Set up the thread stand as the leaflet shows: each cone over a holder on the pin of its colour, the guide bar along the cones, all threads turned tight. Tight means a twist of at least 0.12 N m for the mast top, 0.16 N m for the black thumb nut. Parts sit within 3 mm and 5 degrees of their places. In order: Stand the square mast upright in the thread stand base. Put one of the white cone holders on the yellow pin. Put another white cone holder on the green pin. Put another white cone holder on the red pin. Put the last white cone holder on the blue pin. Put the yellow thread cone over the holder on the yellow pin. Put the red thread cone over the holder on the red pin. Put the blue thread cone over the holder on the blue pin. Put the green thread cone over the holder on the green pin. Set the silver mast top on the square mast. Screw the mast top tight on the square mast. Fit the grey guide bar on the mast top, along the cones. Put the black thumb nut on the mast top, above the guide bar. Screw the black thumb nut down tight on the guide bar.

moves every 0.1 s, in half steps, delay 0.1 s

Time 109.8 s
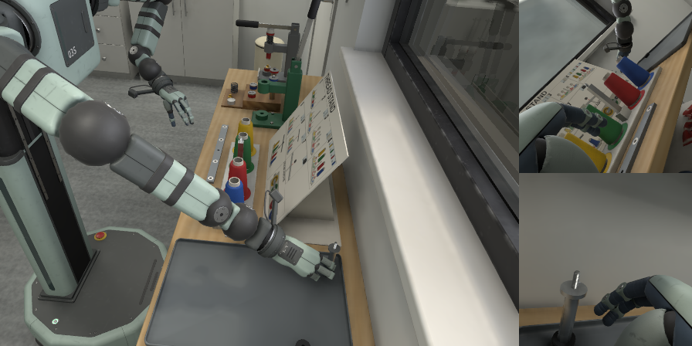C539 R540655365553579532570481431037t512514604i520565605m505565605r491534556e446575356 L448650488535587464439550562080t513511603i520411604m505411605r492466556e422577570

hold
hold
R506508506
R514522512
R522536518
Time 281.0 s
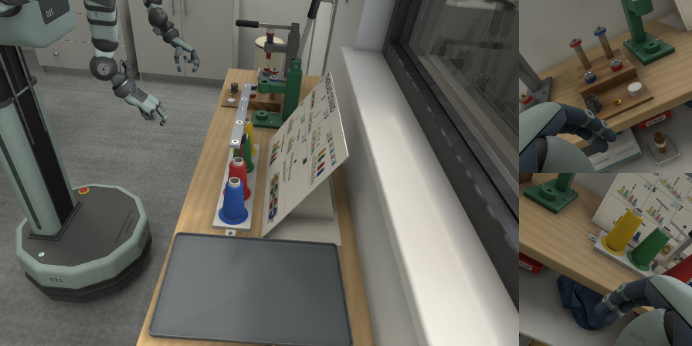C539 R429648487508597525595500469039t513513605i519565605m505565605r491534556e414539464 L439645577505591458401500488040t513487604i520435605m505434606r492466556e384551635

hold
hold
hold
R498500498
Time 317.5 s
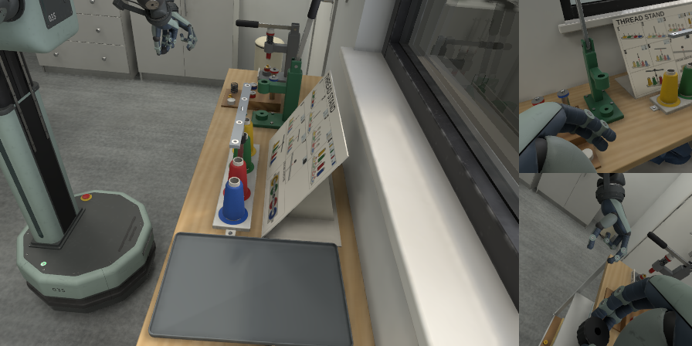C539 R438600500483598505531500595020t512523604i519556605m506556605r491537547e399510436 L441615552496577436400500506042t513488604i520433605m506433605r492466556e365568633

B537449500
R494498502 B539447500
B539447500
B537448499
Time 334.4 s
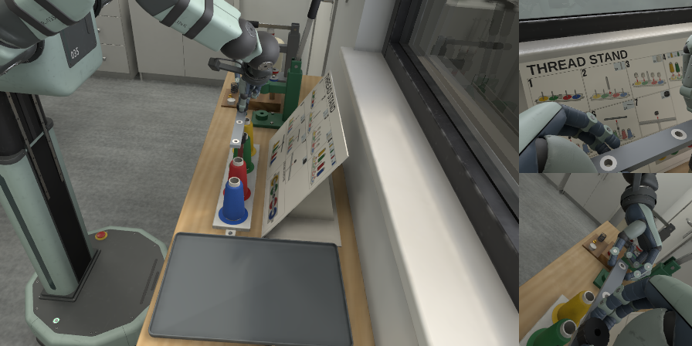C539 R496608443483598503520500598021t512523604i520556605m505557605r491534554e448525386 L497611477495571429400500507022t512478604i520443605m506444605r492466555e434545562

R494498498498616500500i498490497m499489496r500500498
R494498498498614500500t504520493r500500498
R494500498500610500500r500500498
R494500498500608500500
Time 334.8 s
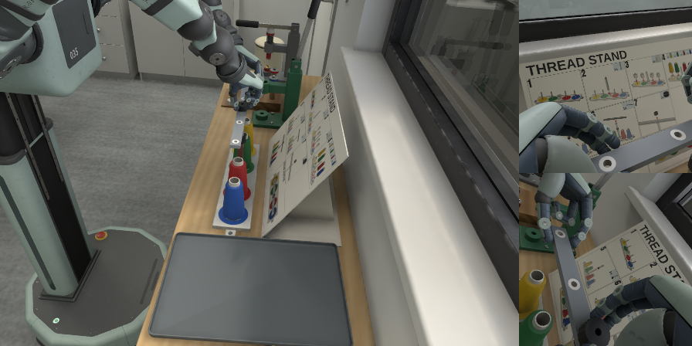C539 R496608443491598515587501549020t511524604i520556605m505557605r491534552e440514385 L497611477495571429400500507022t512478604i520443605m506444605r492466555e434545562

R494500500498606500500r500500498
R496500500498598500500t502511497i499494499m500494498r500500499
R496500500500582500500t500501500i500499500m500499500r500500501
R496500498500554500500t500499500i500501500m500501500
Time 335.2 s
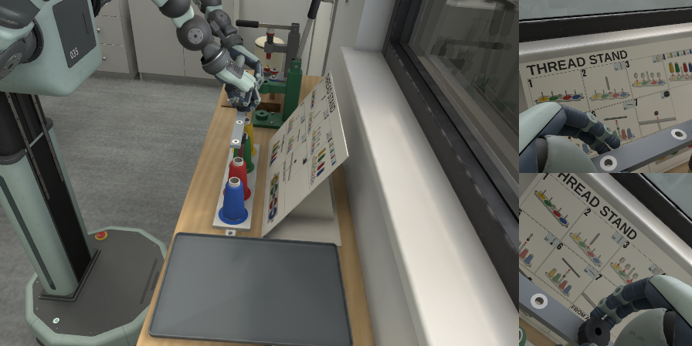C539 R496608443504599517597500475020t512524604i520556605m505557605r491534550e437510407 L497611477495571429400500507022t512478604i520443605m506444605r492466555e434545562

R496502496500526500500
Rt500500499i500501500m500501500
Rt500499500i500501500m500501500
Rt500496500i500504500m500505500
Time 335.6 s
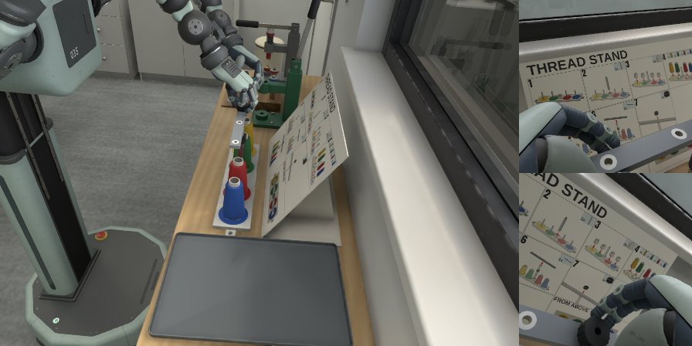C539 R496608443509598515587500452023t511522604i521558605m505558605r491534551e436511415 L497611477495571429400500507022t512478604i520443605m506444605r492466555e435545562

R498500500t501492501i499507500m500508500r500500502
Rt501493501m500509500r500500503
Rt501496500i499503500m500503500
Rr500500502
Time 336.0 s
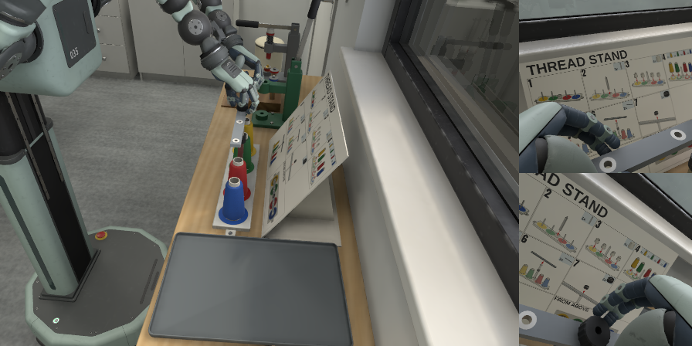C539 R496608443509598515588500452036t512516605i520564606m505565605r491534553e436512415 L497611477495571429400500507022t512478604i520443605m506444605r492466555e435545562

Rm500498500 L498498498
R498498498500480500500r500500501
R498498498500456500500
R500498496502428500500
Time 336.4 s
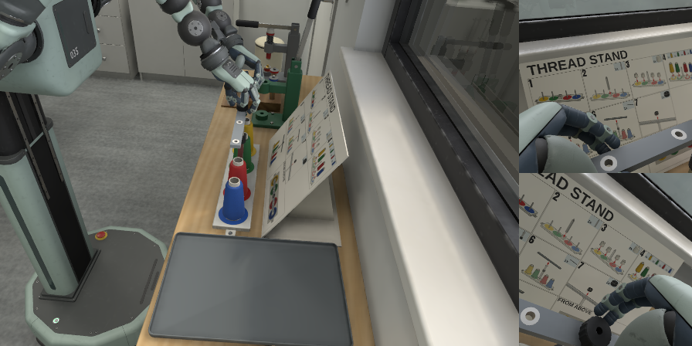C539 R496608444507599515592500461037t512515604i520565606m505565605r491534555e436511413 L497611477495570429400500507022t512478604i520443605m506444605r492466555e435545562

R500498494502406500500
R500496494502396498500
R502496498502394498500
R504496500500390498500
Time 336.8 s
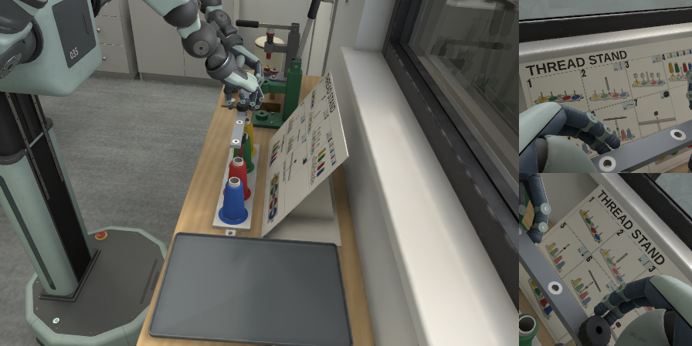C539 R495608443495598517596500528037t512515604i520565606m505565605r491534555e438511393 L497611477495571429400500507022t512478604i520443605m506444605r492466555e435545562

R502498502500386498500
R500498502500382498500t500503500i500496500m500497500
R500498500502382500500t500506500i500493500m500493500
R500498500502392500500t500509500i500490500m500490500
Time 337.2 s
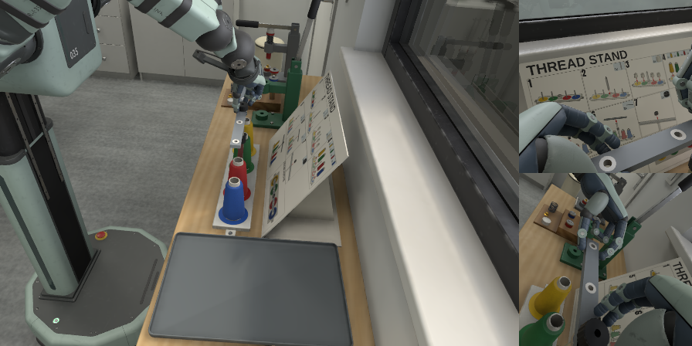C539 R496608443484599507542500591034t512516604i520563606m505563605r491534555e444520383 L497611477495571429400500507022t512478604i520443605m506444605r492466555e434545562

R496500498500416500500t500510500i500494500m500490500
R494500498500456500500t500503500i500494500m500495500
R494500498500508500500i500496499m500499499
R494500496500556500500t501509498i499492498m500496498r500500499
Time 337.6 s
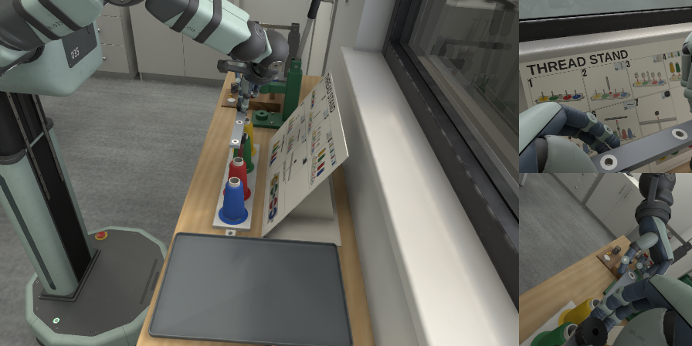C539 R496608444482598499496500600022t513521605i520557606m505555606r491534555e451529389 L497611477495570429400500507022t512478604i520443605m506444605r492466555e434545562

R494498494500592500500t502519494i499490496m500493496r500500497e467456461
R494498494500612502500t503522493i499490497m500491496
R494498496500618502500t504522493i498488497m500489496
R494498498498618500500t505520493r500500498
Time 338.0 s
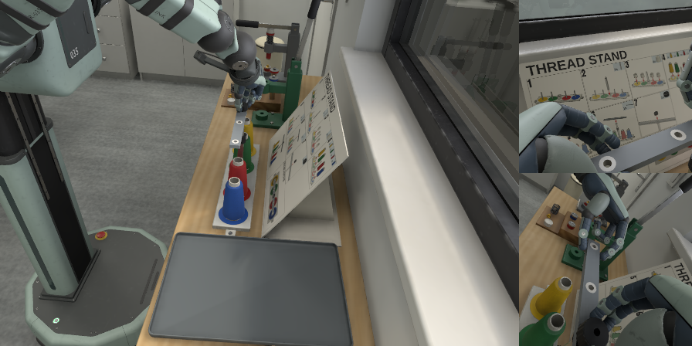C539 R496608443485598511560500580020t511523604i521556605m505556605r491534552e445521382 L497611477495571429400500507022t512478604i520443605m506444605r492466555e434545562

R492500498498614500500i498487496r500500498
R492500500500608500500r500500498
R492500500500606500500
R492502500498604500500t504515496i498491497m499491497r500500499
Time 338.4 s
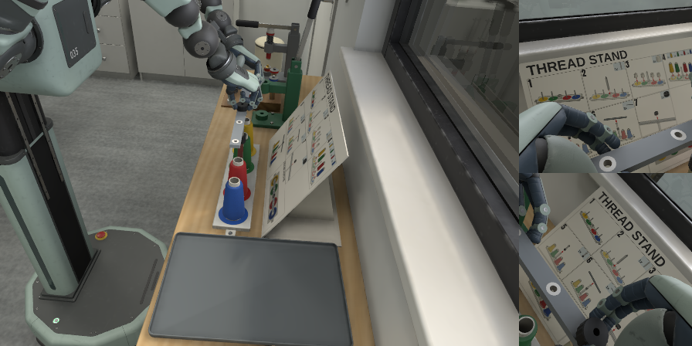C539 R496608443498598517599501510020t511523604i521555606m506555605r491534550e439511392 L497611477495571429400500507022t512478604i520443605m506444605r492466555e434545562

R492500500498590500500t501505499i499497499m500497499
R494500502500564500500t499500500i500501500m500501500r500500501
R496502500500514500500
R498502498500464500500t500499500i500501500m500501500
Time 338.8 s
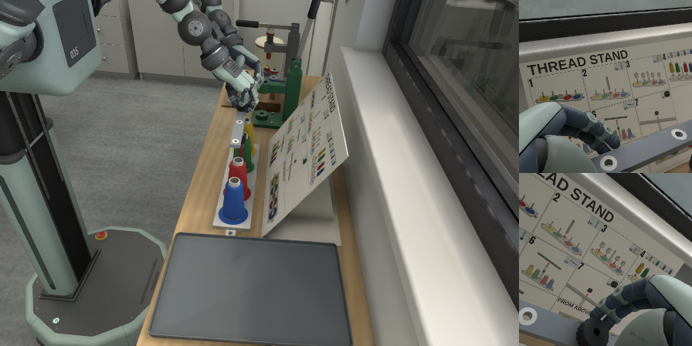C539 R496608443508599515590500457022t510522604i521557606m505557605r491534550e436511412 L497611478495570429400500507022t512478604i520443605m506444605r492466555e435545562

R498500496502426500500t501499500
R500498498502404500500t501497500i500503500m500503500
R500496498500394498500t501494500i499507500m500507500r500500501
R502496500500392498500t501494500i499508499m500508499r500500503
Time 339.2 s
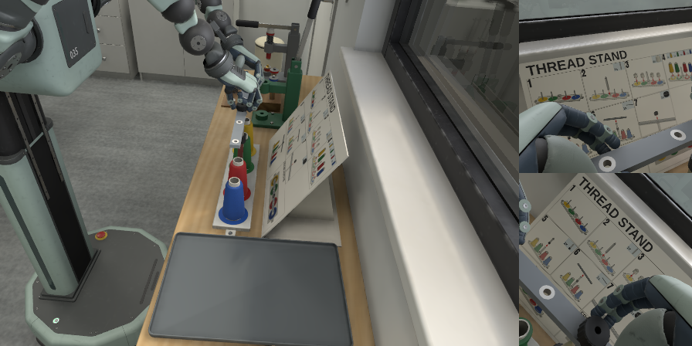C539 R496608443497598517599501512026t511520604i521559606m505559606r491534551e438510398 L497611477495571429400500507022t512478604i520443605m506444605r492466555e435545562

R502496502500388498500i499505499m500505499r500500503e527546424
R502496502502384498500t501501501i500499500m500499500r500500504
R502498500502382498500t501506500i500493500m500494500
R500500500500382498500t501509500i500490500m500491500
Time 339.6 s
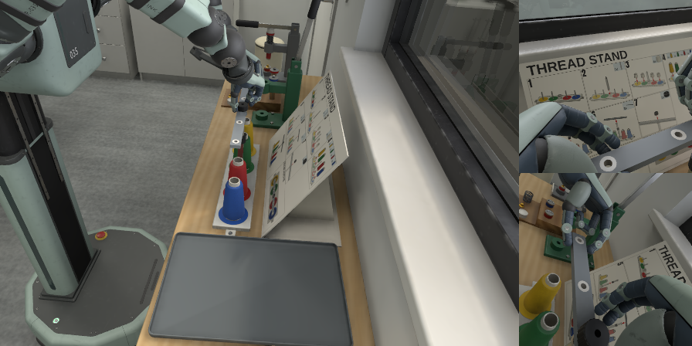C539 R496608443485598510557500582035t512516605i520564605m505564605r491534555e443518382 L497611477495571429400500507022t512478604i520443605m506444605r492466555e434545562

R498500500500398500500t500506500i500489500m500489500
R496498502500422500500t500504500i500495500m500496500
R494498500500466500500t500500499i500499500m500501500
R494498496500518500500t500510498i499497499m500499499r500500499
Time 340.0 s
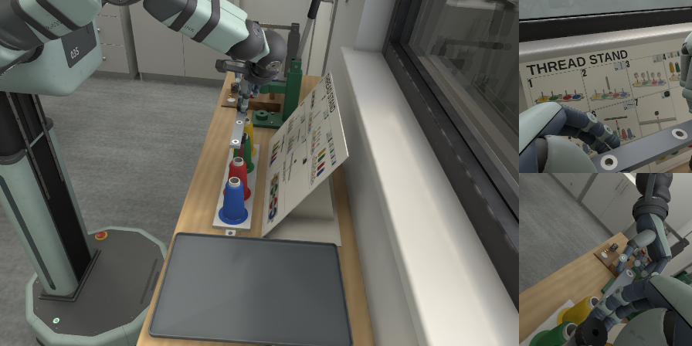C539 R496608444483599499494500600023t513520605i520556606m505556605r491534556e451529388 L497611477495571429400500507022t512478604i520443605m506444605r492466555e434545562

R494498494500566500500t501518495i499493498m500494498r500500497
R494498494500598502500t502522493i498490497m499490496
R494498496500612502500t503520493
R494498498500616500500t504520493i498488496m499488496r500500498
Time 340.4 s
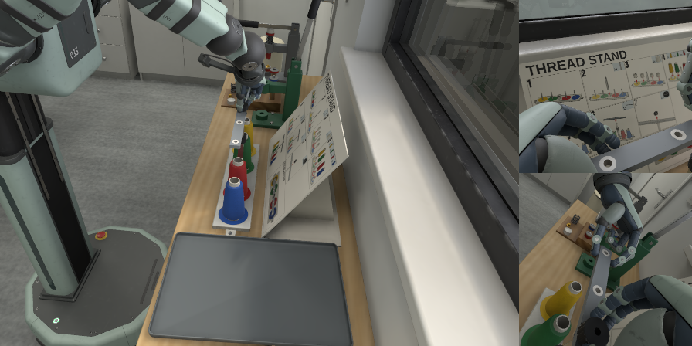C539 R496608443484598508546501589020t511524604i520557606m505557605r491534553e446523383 L497611477495571429400500507022t512478604i520443605m506444605r492466555e434545562

R494498498500614500500r500500498
R494500498498612500500r500500498e481464556
R494500500498608500500r500500498
R494500500498606500500
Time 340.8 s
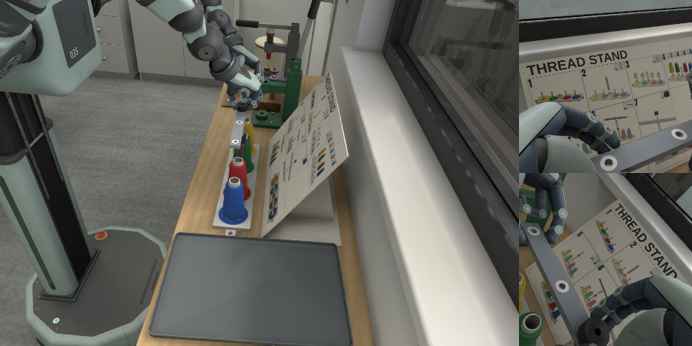C539 R496608443495598517597501525020t512524604i520556605m504556605r491534551e440513388 L497611477495571429400500507022t512478604i520443605m506444605r492466555e434545562

R494502500500602500500t502513496i499492498m500493497
R496502500500586500500t500503499i500498499m500498499r500500501
R496500500500554502500t499500500i500501500m500501500
R496500498500502502500t500499500
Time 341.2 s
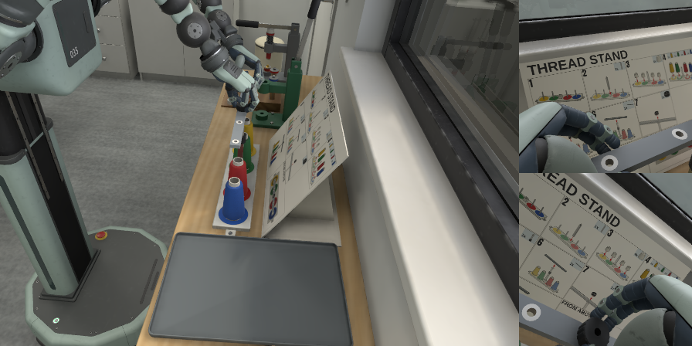C539 R496608443507598516592500460021t511522604i520557605m504556605r491534551e437511410 L497611478495570429400500507022t512478604i520443605m506444605r492466555e435545562

R498500496500454500500i500501500m500501500
R500500496500420500500t501499500i500501500m500501500
R500498498500402500500t500497500i500504500m500504500
R500498498502394498500t501492500i499507500m500508500r500500502
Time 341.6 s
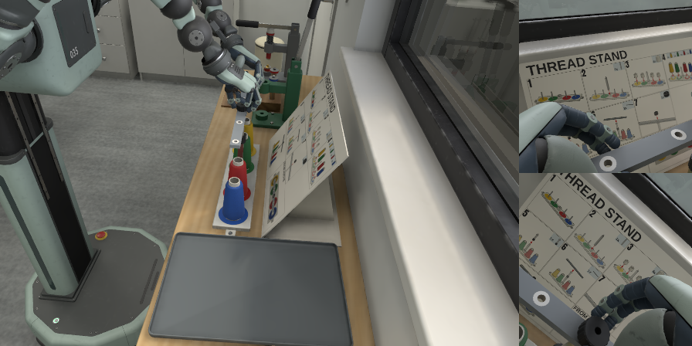C539 R496608443500599517600501497025t512521604i520559605m504559605r491534551e438510402 L497611477495571429400500507022t512478604i520443605m506444605r492466555e435545562

R502496500502392498500t501493500m501506500r500500503
R502498500500390498500i500503500m501503500
R502498500500384498500t500502500i500498500m501499500r500500503
R500498500502382498500t500507500i500494500m500495500
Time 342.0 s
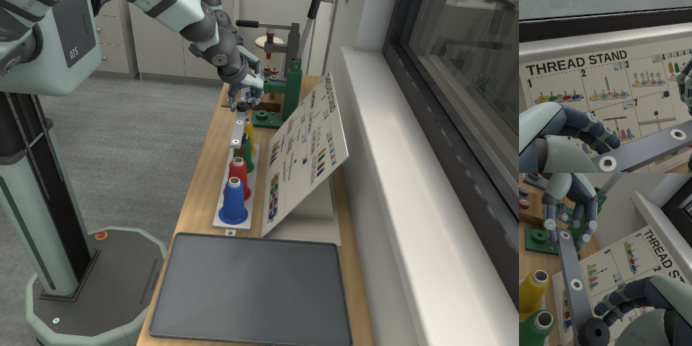C539 R496608443487598512571501570037t512514604i520565606m505565605r491534554e442516383 L497611477495571429400500507022t512478604i520443605m506444605r492466555e435545562

R500498502502382498500t500511500i500491500m500491500
R498500502500400500500t500510500i500489500m500489500
R496500500500428500500t500504500i500494500m500495500
R496498498500478500500t500501499i500498499m500499499
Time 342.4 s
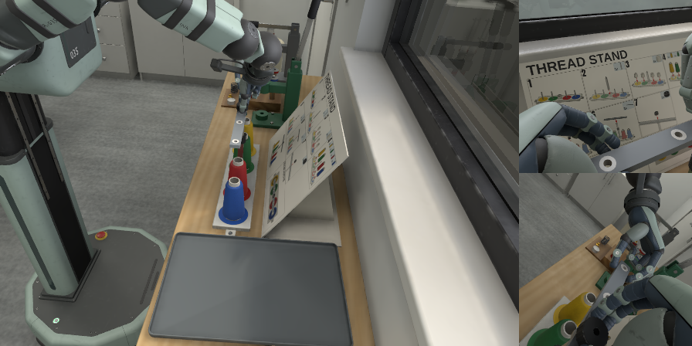C539 R496608443483598500501500600022t513521605i520557606m505556606r491534556e450527387 L497611477495571429400500507022t512478604i520443605m506444605r492466555e434545562

R494500496500528500500t501511497i499495498m500497498r500500499
R494498496500574500500t502519494i499491497m500493497r500500497
R494498494500602502500t503522493i499490497m500491497
R494498496500614502500e460454473
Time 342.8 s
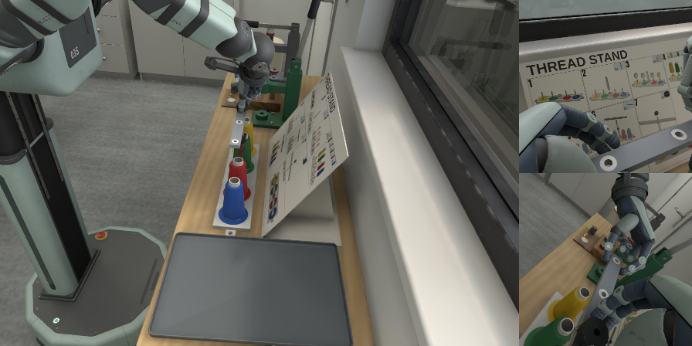C539 R496608443483598505530500595021t511523604i520556605m505556605r491534554e448525385 L497611477495571429400500507022t512478604i520443605m506444605r492466555e434545562

R494498498500618500500i498489496m500490496r500500498
R492498500500614500500r500500498
R492498500498610500500r500500498
R494500500498608502500
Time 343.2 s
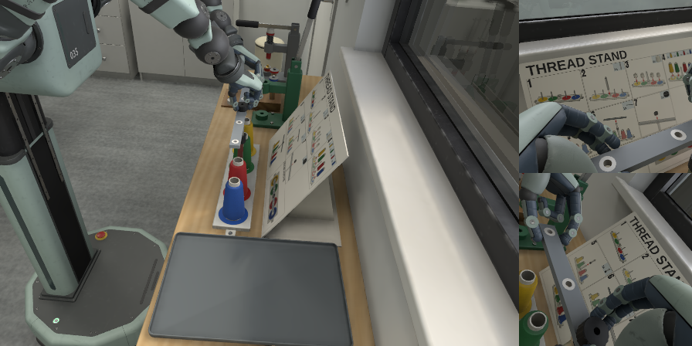C539 R496608443492598516592500540020t511523604i520556605m506556605r491534551e441515384 L497611477495571429400500507022t512478604i520443605m506444605r492466555e434545562

R494500502500606500500t505520493i498489497r500500498
R494500502500598500500t503512497i499494499m499495499r500500499
R494500500500580500500t500501500i500499500m500499500r500500501
R496500500500556500500t499500500i500501500m500501500
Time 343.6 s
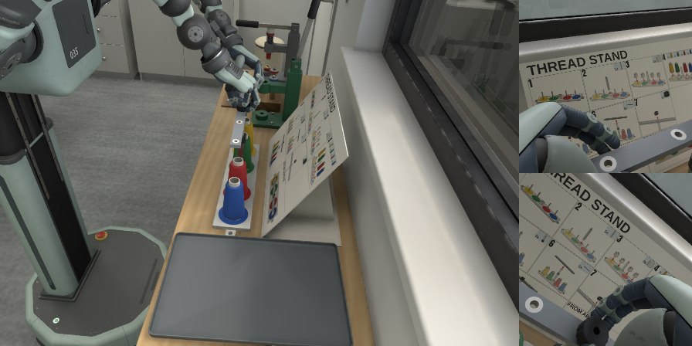C539 R496608443505598517595500468021t512523604i520557605m505556605r491534550e437510406 L497611477495571429400500507022t512478604i520443605m506444605r492466555e434545562

R496500500500528500500t500499500r500500501
Ri500501500m500501500
Rt501499500i500501500m500501500
Rt501496500i500505500m500504500
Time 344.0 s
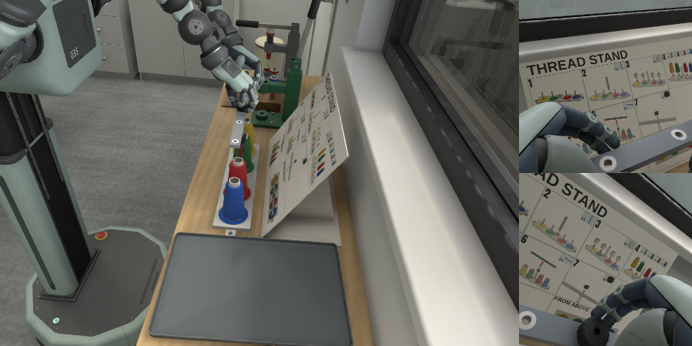C539 R495608443509598516587500451024t511521604i520558605m506558605r491534551e437512414 L497611477495571429400500507022t512478604i520443605m506444605r492466555e435545562

R498500500t501492500i500508500m500507500r500500502
Rt501494500i499506500m500505500r500500503
Ri499502500r500500504
R498498496500496500500
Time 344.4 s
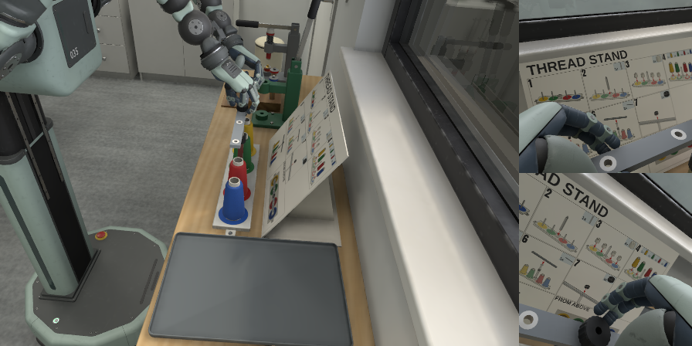C539 R495608444508598515587500451037t512515604i520565605m506564605r491534553e437512414 L497611477495571429400500507022t512478604i520443605m506444605r492466555e435545562

R498498496500478500500i500499500
R498498496500454500500
R500498496500426500500
R500498496502406498500
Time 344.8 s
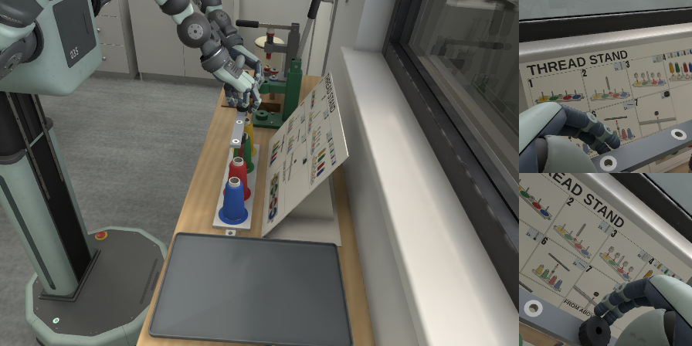C539 R495608443504599516597501474037t512514604i520564605m506564605r491534555e437511409 L497611477495571429400500507022t512478604i520443605m506444605r492466555e435545562

R500498498502396498500
R502498498500392498500
R502496500500390498500
R502496502502386500500
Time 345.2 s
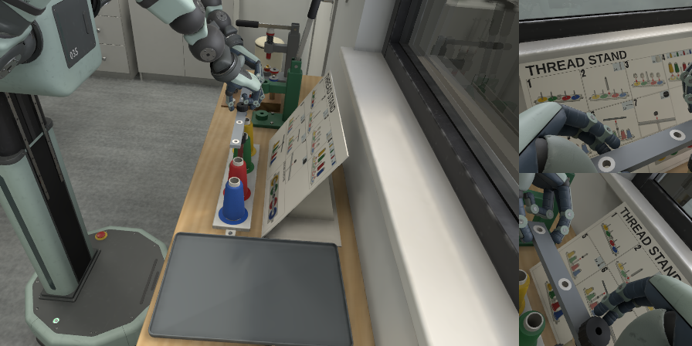C539 R496608443491599514587501549037t512514604i520564605m506564605r491534555e440513388 L497611477495571429400500507022t512478604i520443605m506444605r492466555e435545562

R502498502502382500500t501503500i500496500m500496500
R500500500502382498500t501507500i500493500m500493500
R498500500500394498500t500510500i500490500m500490500
R496498500500418500500t500504500i500497500m500497500
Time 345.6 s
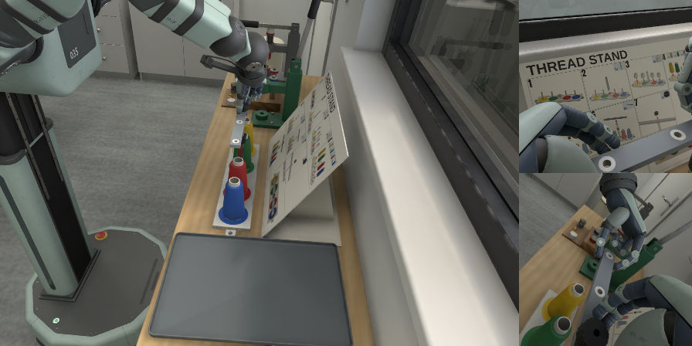C539 R496608443483598504521500598029t513518604i520560605m506560605r491534555e447524384 L497611477495571429400500507022t512478604i520443605m506444605r492466555e434545562

R494498498500460500500t500506499i500497499m500497499r500500499
R494498496500514500500t501512497i499494498m499495498r500500498
R494498496500560500500t502520493i499490497m499491496
R494498496500594500500t502518494r500500498e467458459
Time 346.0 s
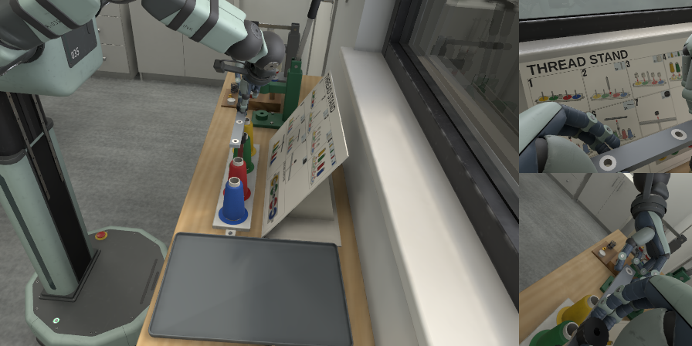C539 R496608443483598501507500600021t512522604i520557605m505557605r491534554e450528388 L497611477495571429400500507022t512478604i520443605m506444605r492466555e434545562

R496498496500612500500t503519494i499489497m500490496r500500498
R494498498500618502500r500500498
R494498498500616502500r500500498
R494498498500610500500r500500498
